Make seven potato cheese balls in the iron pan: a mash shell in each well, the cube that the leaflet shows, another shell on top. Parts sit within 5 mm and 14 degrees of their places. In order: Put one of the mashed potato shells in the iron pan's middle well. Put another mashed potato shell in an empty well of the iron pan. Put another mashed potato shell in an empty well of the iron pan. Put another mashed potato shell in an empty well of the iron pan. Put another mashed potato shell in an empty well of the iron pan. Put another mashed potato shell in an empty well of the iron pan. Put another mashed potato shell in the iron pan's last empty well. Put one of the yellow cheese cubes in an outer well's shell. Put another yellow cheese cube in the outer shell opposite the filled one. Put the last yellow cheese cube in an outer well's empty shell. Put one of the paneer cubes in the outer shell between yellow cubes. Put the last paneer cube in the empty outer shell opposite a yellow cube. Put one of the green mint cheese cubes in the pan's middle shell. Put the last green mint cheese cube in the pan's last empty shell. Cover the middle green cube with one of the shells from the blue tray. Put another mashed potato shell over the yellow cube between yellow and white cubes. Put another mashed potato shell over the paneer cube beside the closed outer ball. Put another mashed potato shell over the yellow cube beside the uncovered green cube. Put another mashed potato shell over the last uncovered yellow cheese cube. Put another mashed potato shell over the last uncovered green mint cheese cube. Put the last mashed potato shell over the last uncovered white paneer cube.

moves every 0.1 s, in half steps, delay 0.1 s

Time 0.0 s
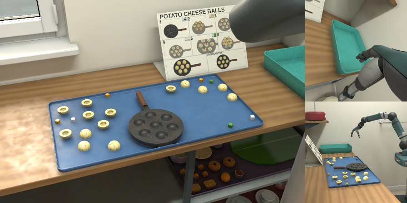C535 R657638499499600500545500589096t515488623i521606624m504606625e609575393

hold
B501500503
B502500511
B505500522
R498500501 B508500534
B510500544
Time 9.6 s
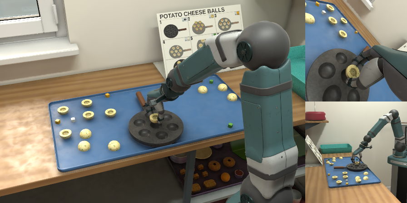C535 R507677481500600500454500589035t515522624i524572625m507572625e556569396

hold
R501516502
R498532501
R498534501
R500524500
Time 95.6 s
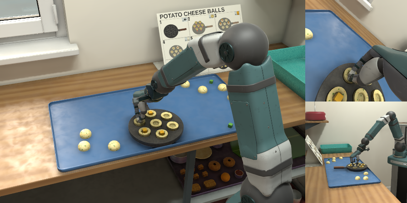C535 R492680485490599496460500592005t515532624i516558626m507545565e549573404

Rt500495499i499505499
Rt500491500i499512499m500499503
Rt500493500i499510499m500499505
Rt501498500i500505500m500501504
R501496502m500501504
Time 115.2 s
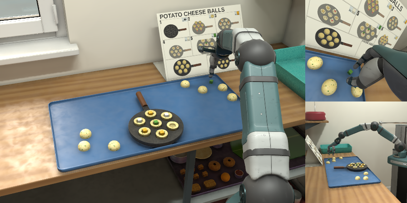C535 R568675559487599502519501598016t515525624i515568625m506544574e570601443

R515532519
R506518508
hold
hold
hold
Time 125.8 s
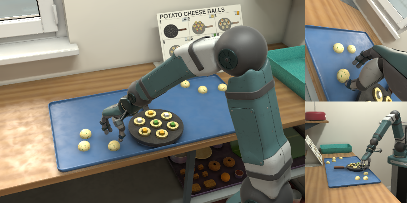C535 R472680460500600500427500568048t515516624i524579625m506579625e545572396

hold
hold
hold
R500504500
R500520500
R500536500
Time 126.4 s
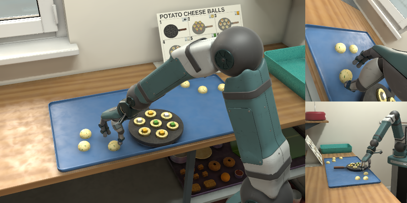C535 R471682459500600500427500568050t515515624i524579625m506580625e544572397

R500540500
R502532499
R502518499
R500506500
hold
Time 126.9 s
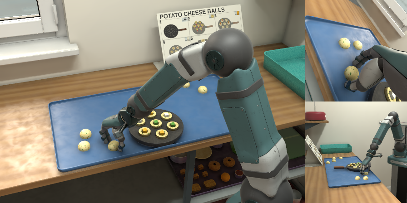C535 R471689459500600500427500568050t515514624i524579625m506580625e540574400

hold
Rt500512500i500488500m500489500
hold
Rt500509500i500492500m500493500
Rt500506499i500499499m500499500
Rt501508498i500500499
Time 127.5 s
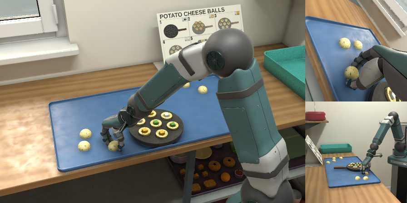C535 R471689459500600500427500569037t515519625i524570626m506570625e540574400

Rt501508499
Rt501509499i500498500m500498499
Rt501508499
R498502501
R498494501i499497500
R500484500
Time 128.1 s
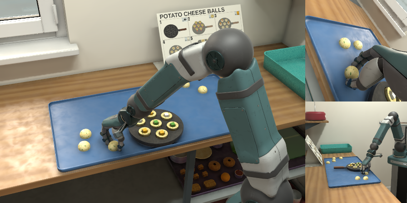C535 R471689459500600500427500568036t515520624i524571625m506570625e540574400

R500474500
R500468500
R500466500
R500472500
hold
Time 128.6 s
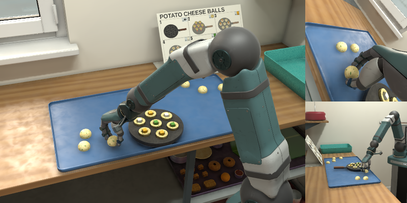C535 R471683459500600500427500568035t515521624i523571626m506571625e543572397

hold
hold
R505478503
R516458510500504500500
R544462528500512500500
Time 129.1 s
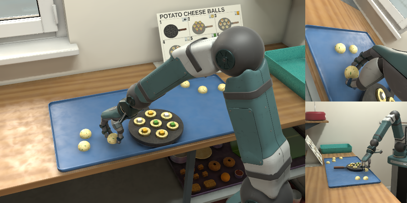C535 R471680460500600500427500569035t515521624i523571626m506571625e545572395

R571478545500518500500t500506499
R588488557500522500500
R597492560500526500500
R599502563499526498500
R598510562499524498500
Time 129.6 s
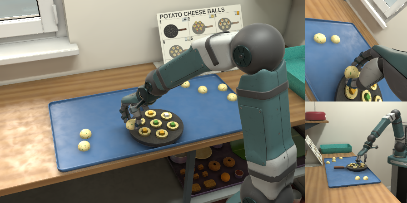C535 R489673470499600500440499580035t515521624i523571626m506571625e553569393

R583518551502520499500
R563520539502516499500
R538522523
R516520510
R505516503
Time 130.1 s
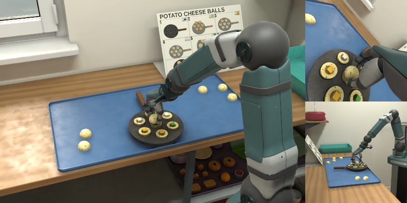C535 R506677481500600500453500588035t515521624i523571626m506571625e555570397

R501510502
R501506502
hold
hold
hold
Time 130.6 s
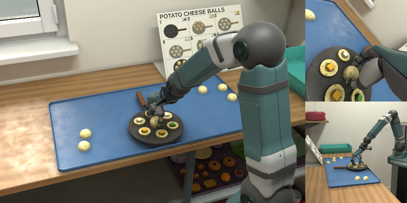C535 R507680482500600500453500588035t515521624i523571626m506571625e555570399

Rt500503500i500498500m500499500
Rt500499500i500499500m500499500
Rt500498500i500502500m500502500
Rt500497500i500504500m500504500
hold
Ri500504500
Ri500502500m500502500
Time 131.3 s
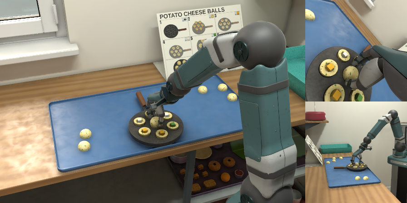C535 R507680482500600500453500588042t515518624i524575626m506574625e555570399

hold
R499488498
R499466498
R480454491500496500500
R447460479500488500500
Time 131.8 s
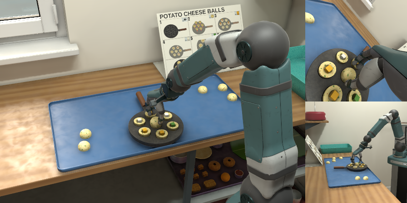C535 R506675481500600500453500588044t515517624i524576626m507576625e556570397

R418472469500480500500
R403482464500478500500
R396488459500476500500
R392492457500476500500
R392498457498478501500
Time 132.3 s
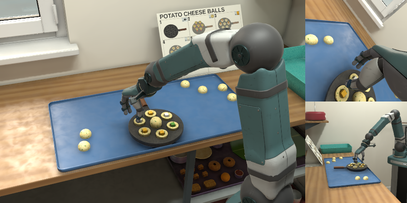C535 R484669473500600501437500578044t515517624i524576626m506576625e552570394

R392504457498478501500
R392508457500478500500
R392510457501480502500
R397518460500482503500
R410532463500484503500
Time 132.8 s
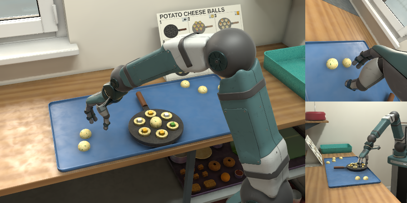C535 R457671463500600500423500564044t515517624i524576626m507576625e541574398

R435546471498490501500
R466552484
R489542493501498502500
R497522497
hold
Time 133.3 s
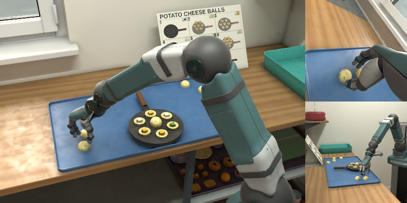C535 R446681459500600500419500559044t515517624i524576626m506576625e530579401

hold
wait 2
R500518500t500497500i500503499m500503500
R500538500
R500542500i500502500
R500532500
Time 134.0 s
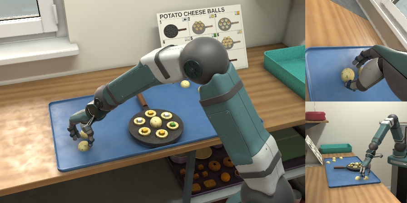C535 R446685459500600500419500559048t515515624i524578625m507579625e529581403

R500518500
hold
hold
Rt500512500i500488500m500488500
hold
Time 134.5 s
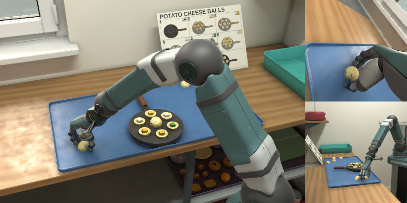C535 R445689459500600500419500559050t515514624i524579626m507579625e527582404

Rt501503500i500498500m500499500
Rt501508499i500498499m500500499
Rt501510498m500499499
R500506500500500500500i500497499
Rt501509499
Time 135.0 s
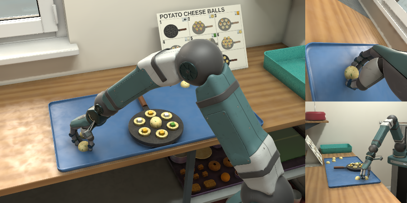C535 R446689459500600500419500559036t514520624i524571625m507571624e527582404

hold
R498500501
R498494501
R501484502i499497500m500498500
R503474500
R500468500m500497499
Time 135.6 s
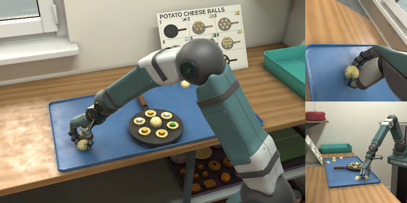C535 R446687459500600500419500559035t515522624i524572625m507571625e528582403

R498466501
R500474500
R500486500
hold
hold
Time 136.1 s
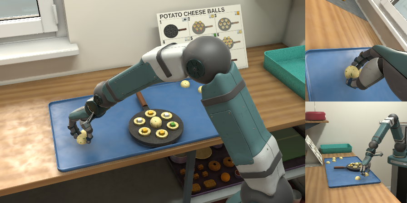C535 R446681459500600500419500559035t515522624i524572625m507571625e530579401

hold
R500480500
R506460501
R529450507500504500500
R556454514500510500500
R578468519500514500500
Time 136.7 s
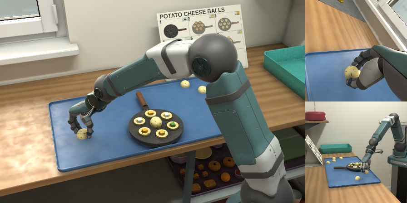C535 R448674459500600500420500560035t515522624i524572625m507571625e534577399

R593484522499516498500
R600492524499516498500
R601494525500518500500
R601500525500518500500
R603508527499520498500
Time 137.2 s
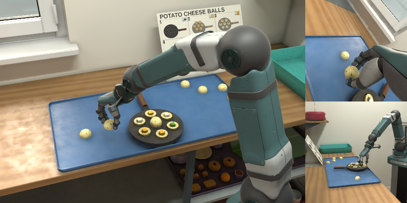C535 R471669464499600500429499571035t515522624i524571625m507571625e548570394

R603512527499520498500
R597514526502520499500
R571526520502514499500
R541540512499508498500
R519538508
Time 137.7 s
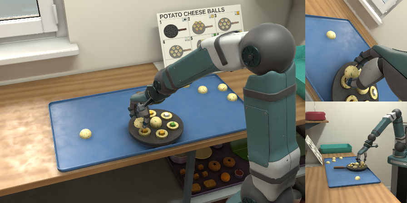C535 R494673469499600500442499582035t515522624i524571625m507571625e556568391

R508526504
R504514502
R501510502t500506499i500496499
R501506502
hold
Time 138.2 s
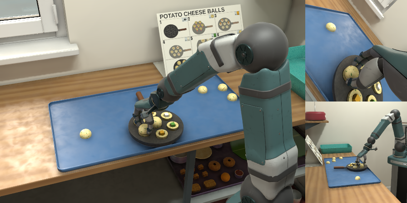C535 R497680470500600500443500582035t515522624i524571625m507571625e554569394

hold
hold
Rt500503500i500498500m500498500
Rt501500500i499500500m500499500
Rt500498500i500502500m500502500
Rt500496500i500504500m500505500
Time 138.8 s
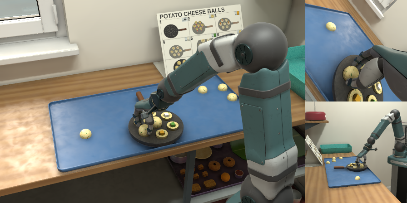C535 R497680470500600500443500582036t515520625i524572625m507571625e554569394

Rm500504500
hold
Ri500501500m500501500
Ri500501500
R498488501t501500500
R497468500
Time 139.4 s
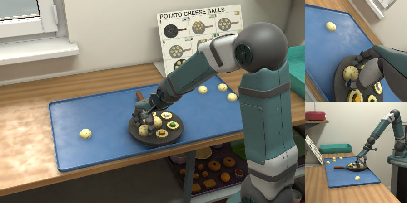C535 R497680470500600500443500582044t514517625i524576625m507576625e554569394

R478456502500496500500
R444460505500490500500
R414472509500486500500
R397482507500484500500
R393490505500482500500
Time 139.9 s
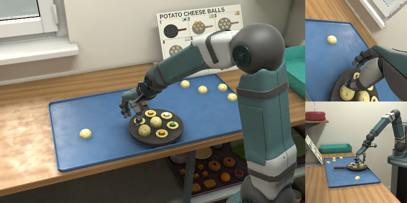C535 R484671472500600500437500578044t515517625i524576625m507576625e552569394

R390496505501484502500
R387504505501486502500
R387508505501486502500
R396518506500488500500
R409532505501490502500
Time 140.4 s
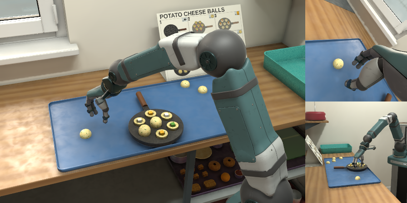C535 R456671474501600500427501568044t515517625i524576625m507576625e538576403

R434544502501494502500
R466552500
R490542498501500502500
R499522498501500502500
hold
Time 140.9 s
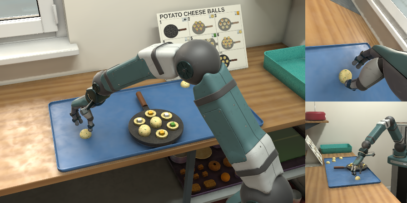C535 R444681475500600500424500565044t515517625i524576625m507576625e527585409

hold
R502520499t500497500i500503500m500504500
R502538499
R500542500
R500532500
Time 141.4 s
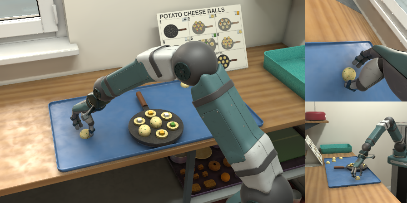C535 R444687475500600500424500565049t515515625i524578625m507579625e526586410

R500518500
hold
hold
Rt500513500i500488500m500489500
hold
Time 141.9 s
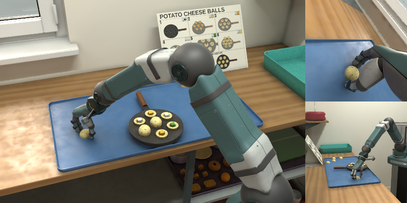C535 R444689475500600500424500565050t515514625i524578625m507579625e524588411

Rt500506500i500496500m500496500
Rt501509498i499499499m500499499
Rt501512498i499498499m500498499
hold
hold
hold
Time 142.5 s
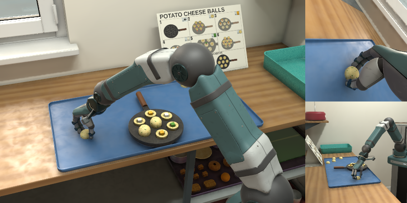C535 R444689474500600500424501565036t515519625i523569625m507570624e524588411

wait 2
R498502501
R498494501
R500484503
R501474502t501508499
R500468500t500507499
R500466500
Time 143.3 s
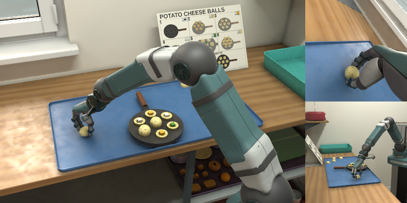C535 R444686475500600500424500565035t515521625i523570625m507571625e525586410

R500472500
hold
hold
hold
R500476500
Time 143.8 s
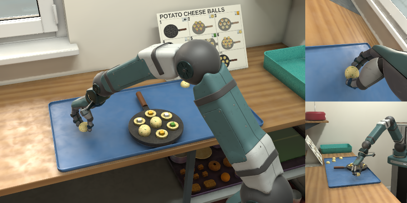C535 R444681475500600500424500565035t515521625i523570625m507571625e527585409

R507452502
R538448508500506500500
R571460514500512500500
R595472520500514500500
R606482524499516498500
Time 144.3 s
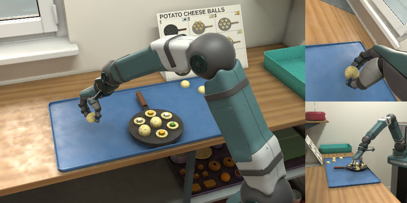C535 R454671476499600500428499569035t515521625i523570625m507571625e534579406

R611494525499518498500
R613504526500520500500
R613510526500520500500
R607514526499520498500
R582528521499514498500
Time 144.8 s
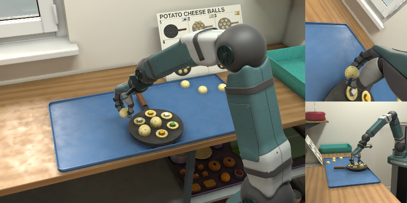C535 R482671482499600500441499581035t515521625i523570625m507571625e547573401

R550540513499508498500
R525538508500504500500
R511526504
R504516502
R501510502
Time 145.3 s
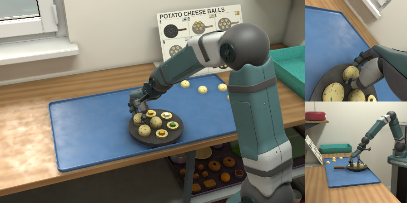C535 R492679484500600500446500584035t515521625i523570625m507571625e549573403

R501506502
R503502500500500500500
R500500500
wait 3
Rt501503500i500498500m500498500
Rt500501500i500499500m500499500
Rt500498500i500502500m500502500
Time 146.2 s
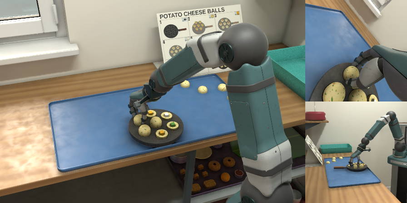C535 R492680484500600500446500584036t515521625i524571625m507571625e548573404

Rt500496500i500505500m500505500
hold
Rm500502500
hold
Ri500501500
R501488502
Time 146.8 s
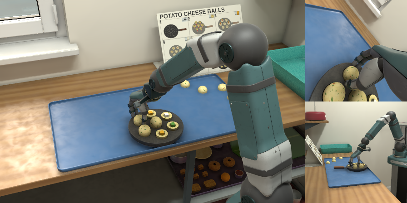C535 R492680484500600500446500584044t515517625i524575625m507576625e548573404

R503464503t501501500m500501500
R518452516500504500500
R544460541500512500500
R563474564500518500500
R575484575500522500500
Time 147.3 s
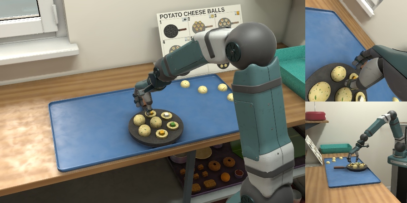C535 R498672490500600500451500587044t515517625i524576625m507577625e552572402

R583486579500522500500
R585488581500522500500
R585490581500520500500
R587492581502520499500
R587498581502520499500
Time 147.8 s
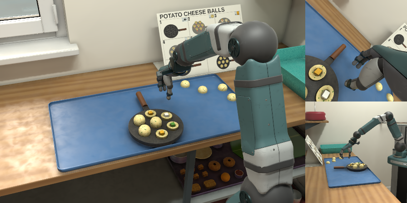C535 R518668511500600500469500595044t515517625i524576625m507577625e555574409

R587502581500518500500
R585506581500518500500
R586510579502518499500
R586512579502516499500
R586512579502516499500
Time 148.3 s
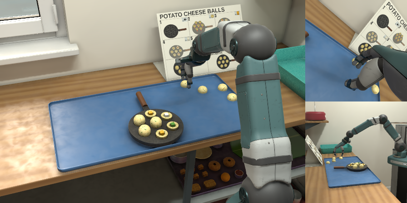C535 R540670531500600499485501599044t515517625i524576625m507577625e560581422

R581518576502514499500
R572530568503512500500
R552544548503510500500
R526554522
R508544506
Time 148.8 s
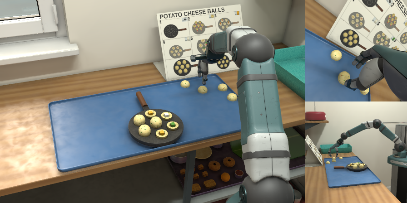C535 R557677548500600500496500600044t515517625i524576625m507577625e565592436

R503522500
hold
hold
hold
hold
R500520500t500497499i500503500m499503500
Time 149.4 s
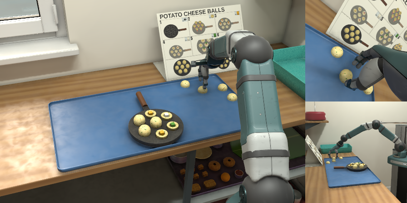C535 R558682548500600500496500600044t515517625i524576625m507577625e565594438

R500538500
R498542501t500497500m500502500
R499530498
R499518498
hold
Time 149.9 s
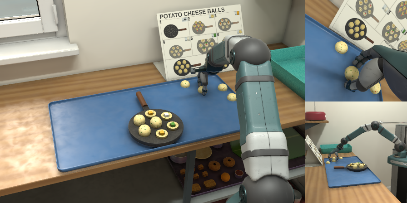C535 R557689548500600501496499600050t515514624i524579625m507579625e565597440

hold
Rt500513500i500488500m500488500
hold
Rt500503500i500499500m500498500
R501506502500500500500t501510498i500499499m500499499
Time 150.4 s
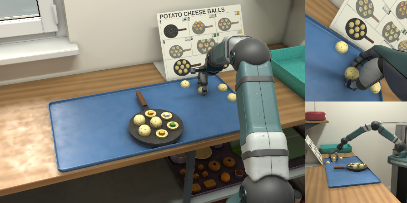C535 R557689548500600500496500600037t515517625i524569625m507570625e565597440

Rt501511498i500498499m500499499
R501506502
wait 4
R500502503
R500494503
R500484503
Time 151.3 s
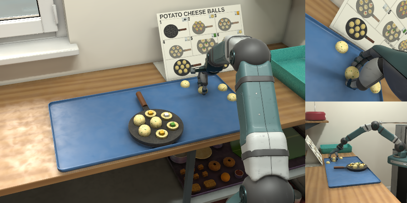C535 R557689548500600499496501600036t515520624i524570625m507571625e565597440

R500474500t500507499m500497499
R502468499
R502466499
R500472500
R500486500
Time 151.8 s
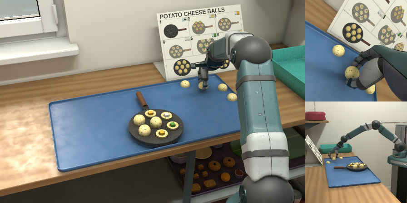C535 R557683548500600500496500600035t515521624i524571625m507571625e565595438

hold
hold
R500476500
R495454494
R482448468500496500500
